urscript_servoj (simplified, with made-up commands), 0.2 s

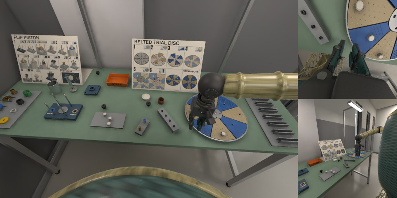R joints 109 42 70 133 -85 -76 80, 519 -82 70, 0 -1 -100, 13 -99 1, 24. Torso joints 605. Base. Head 17 47. Camera 127 22 603, 66 20 -73, 29 -96 0
servoj([1.8982, 0.7270, 1.2135, 2.3130, -1.4811, -1.3187, 1.4019])
rq_move(201)
set_torso([0.605])
set_base([0.000, 0.000, 0.0000])
set_head([0.2906, 0.8154])

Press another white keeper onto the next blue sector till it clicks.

servoj([1.8824, 0.5845, 1.2443, 2.2714, -1.4642, -1.2915, 1.5325])
set_base([0.000, 0.000, 0.0004])
set_head([0.2893, 0.8151])
